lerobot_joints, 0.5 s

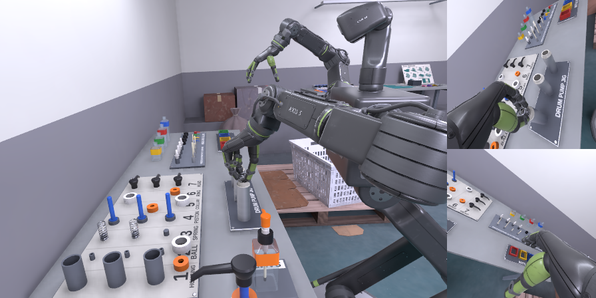R joints 21 118 23 113 117 -84 31, 327 -344 334, 0 0 -100, 100 0 0, 96, tips 15 -12 123, 21 106 124, 4 106 125, -13 107 122, -28 104 102. L joints 121 71 -104 136 87 -64 38, 370 190 131, -1 1 -100, -86 52 1, 13, tips 14 -33 125, 24 -60 126, 6 -62 126, -10 -41 61, -22 -40 55. Torso joints 341. Base. Camera 313 822 413, 16 -94 -31, -99 -15 -4
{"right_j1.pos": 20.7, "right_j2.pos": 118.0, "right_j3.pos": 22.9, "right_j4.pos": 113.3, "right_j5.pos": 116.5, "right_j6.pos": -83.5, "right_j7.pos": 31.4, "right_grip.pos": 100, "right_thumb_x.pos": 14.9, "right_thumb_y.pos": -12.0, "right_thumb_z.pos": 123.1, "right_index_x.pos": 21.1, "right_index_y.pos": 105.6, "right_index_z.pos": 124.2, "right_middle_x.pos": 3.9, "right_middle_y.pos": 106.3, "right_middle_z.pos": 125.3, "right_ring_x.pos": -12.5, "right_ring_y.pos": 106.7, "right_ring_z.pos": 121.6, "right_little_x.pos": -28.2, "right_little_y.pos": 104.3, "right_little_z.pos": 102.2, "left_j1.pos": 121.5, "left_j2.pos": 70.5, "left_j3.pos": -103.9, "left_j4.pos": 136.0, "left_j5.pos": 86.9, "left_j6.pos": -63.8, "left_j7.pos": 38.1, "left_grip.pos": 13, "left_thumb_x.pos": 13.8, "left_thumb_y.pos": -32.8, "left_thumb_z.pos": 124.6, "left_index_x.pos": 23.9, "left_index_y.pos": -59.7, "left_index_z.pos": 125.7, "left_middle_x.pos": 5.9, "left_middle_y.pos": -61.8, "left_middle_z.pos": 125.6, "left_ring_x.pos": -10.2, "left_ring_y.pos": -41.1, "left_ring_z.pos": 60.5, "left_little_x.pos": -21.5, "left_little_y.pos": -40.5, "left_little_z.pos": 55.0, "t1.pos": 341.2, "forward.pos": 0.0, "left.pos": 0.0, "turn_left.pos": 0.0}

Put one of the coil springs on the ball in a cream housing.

{"right_j1.pos": 20.7, "right_j2.pos": 118.0, "right_j3.pos": 22.9, "right_j4.pos": 113.3, "right_j5.pos": 116.5, "right_j6.pos": -83.6, "right_j7.pos": 31.4, "right_grip.pos": 100, "right_thumb_x.pos": 14.9, "right_thumb_y.pos": -12.0, "right_thumb_z.pos": 123.1, "right_index_x.pos": 21.1, "right_index_y.pos": 105.6, "right_index_z.pos": 124.3, "right_middle_x.pos": 3.9, "right_middle_y.pos": 106.3, "right_middle_z.pos": 125.3, "right_ring_x.pos": -12.6, "right_ring_y.pos": 106.7, "right_ring_z.pos": 121.6, "right_little_x.pos": -28.2, "right_little_y.pos": 104.3, "right_little_z.pos": 102.2, "left_j1.pos": 121.6, "left_j2.pos": 70.4, "left_j3.pos": -103.8, "left_j4.pos": 135.7, "left_j5.pos": 87.2, "left_j6.pos": -63.9, "left_j7.pos": 37.8, "left_grip.pos": 27, "left_thumb_x.pos": 15.0, "left_thumb_y.pos": -24.3, "left_thumb_z.pos": 125.0, "left_index_x.pos": 24.2, "left_index_y.pos": -68.7, "left_index_z.pos": 125.9, "left_middle_x.pos": 5.9, "left_middle_y.pos": -70.0, "left_middle_z.pos": 125.8, "left_ring_x.pos": -9.3, "left_ring_y.pos": -41.0, "left_ring_z.pos": 62.3, "left_little_x.pos": -21.3, "left_little_y.pos": -40.5, "left_little_z.pos": 56.0, "t1.pos": 341.2, "forward.pos": 0.0, "left.pos": 0.0, "turn_left.pos": 0.0}
